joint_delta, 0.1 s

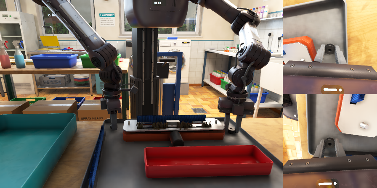R joints 68 63 -125 107 -37 -24 -138, 290 -299 23, 0 0 -100, 99 -11 0, 26. L joints 54 20 -84 61 -65 -26 90, 488 114 23, 0 0 -100, 55 83 0, 26. Torso joints 885. Base. Camera 945 -440 366, -88 35 -31, 37 93 0

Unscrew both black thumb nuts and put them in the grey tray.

R501499501500498501501514 L501498500498498500501514
